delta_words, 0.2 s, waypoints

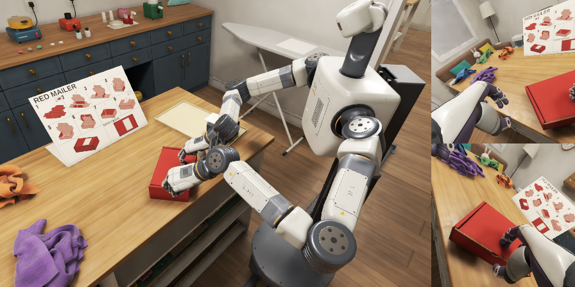R -47 787 825, -6 100 1, -99 -7 10, 43, tips 15 18 124, 24 77 125, 6 76 125, -10 41 62, -21 40 56. L -78 696 626, -11 96 26, 99 9 9, 24, tips 15 -27 124, 24 -66 125, 6 -66 125, -10 -40 66, -21 -39 60. Base. Camera 1683, 3 63 77, 100 -5 0

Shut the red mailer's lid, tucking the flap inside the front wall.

R right 5 up 27 away 17 cw 1 tipright 2 close 8t500504501i500495501m500496501r500500504l500499504 L left 7 down 4 away 6 tipnear 2 cw 7 open 1t500500500i500500500m500500500r500500499l500500500 B500500500
